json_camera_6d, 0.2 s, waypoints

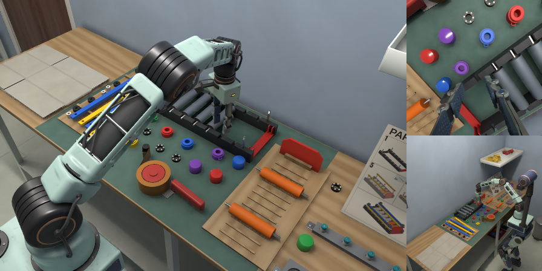R 61 -43 1187, -2 71 71, -51 -62 60, 47. Base. Camera 924, 2 -71 -70
{"arm": {"position": [0.061, -0.043, 1.187], "rotation": [-0.859, 0.352, -0.371, -0.512, -0.615, 0.600], "gripper": 0.047}, "base": [0.000, 0.000, 0.000]}

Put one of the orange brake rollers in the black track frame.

{"arm": {"position": [0.069, -0.015, 1.160], "rotation": [-0.928, 0.250, -0.276, -0.372, -0.660, 0.653], "gripper": 0.047}, "base": [0.000, 0.000, 0.000]}
